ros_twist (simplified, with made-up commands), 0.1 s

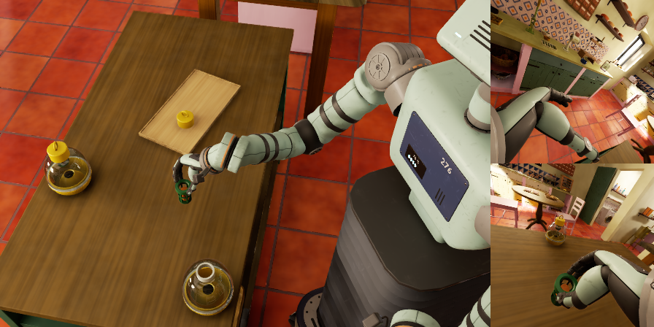R 521 -283 987, 36 13 -92, 34 -94 0, 34, tips 12 15 104, 18 61 105, 3 61 105. L 453 231 1129, 70 -66 -28, -60 -75 28, 81, tips 13 10 103, 18 -89 104, 3 -89 105. Base. Camera 600 435 1987, -19 -58 -79, -95 32 0

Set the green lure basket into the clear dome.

right_twist: {linear: {x: 0.007, y: 0.223, z: 0.042}, angular: {x: -0.01, y: 0.01, z: 0.32}}
right_gripper: {position: 0.019}
right_thumb: {thumb_x: 0.000, thumb_y: 0.000, thumb_z: 0.000}
right_index: {index_x: 0.000, index_y: 0.000, index_z: 0.000}
right_middle: {middle_x: 0.000, middle_y: 0.000, middle_z: 0.000}
left_twist: {linear: {x: 0.000, y: 0.000, z: 0.000}, angular: {x: 0.00, y: 0.00, z: 0.00}}
left_gripper: {position: 0.081}
left_thumb: {thumb_x: 0.000, thumb_y: 0.000, thumb_z: 0.000}
left_index: {index_x: 0.000, index_y: 0.000, index_z: 0.000}
left_middle: {middle_x: 0.000, middle_y: 0.000, middle_z: 0.000}
cmd_vel: {linear: {x: 0.000, y: 0.000}, angular: {z: 0.00}}
